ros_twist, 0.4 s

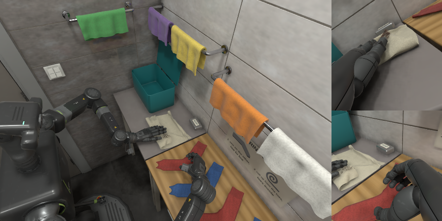R 588 -123 929, -24 64 -73, 89 45 11, 47, tips 15 16 124, 21 78 125, 4 78 125, -13 78 121, -28 80 109. L 527 122 801, 47 -13 -87, -88 -7 -47, 30, tips 56 -104 74, 27 -145 96, 4 -153 102, -17 -146 97, -39 -123 85. Base. Camera 310 -476 1755, 30 61 -73, 90 -44 0

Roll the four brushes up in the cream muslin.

right_twist: {linear: {x: 0.000, y: 0.000, z: 0.000}, angular: {x: 0.00, y: 0.00, z: 0.00}}
right_gripper: {position: 0.047}
right_thumb: {thumb_x: 0.000, thumb_y: 0.000, thumb_z: 0.000}
right_index: {index_x: 0.000, index_y: 0.000, index_z: 0.000}
right_middle: {middle_x: 0.000, middle_y: 0.000, middle_z: 0.000}
right_ring: {ring_x: 0.000, ring_y: 0.000, ring_z: 0.000}
right_little: {little_x: 0.000, little_y: 0.000, little_z: 0.000}
left_twist: {linear: {x: 0.005, y: 0.000, z: -0.001}, angular: {x: 0.00, y: 0.00, z: 0.00}}
left_gripper: {position: 0.029}
left_thumb: {thumb_x: 0.000, thumb_y: 0.000, thumb_z: 0.000}
left_index: {index_x: 0.000, index_y: 0.000, index_z: 0.000}
left_middle: {middle_x: 0.000, middle_y: 0.000, middle_z: 0.000}
left_ring: {ring_x: 0.000, ring_y: 0.004, ring_z: 0.003}
left_little: {little_x: 0.000, little_y: 0.000, little_z: 0.000}
cmd_vel: {linear: {x: 0.000, y: 0.000}, angular: {z: 0.000}}
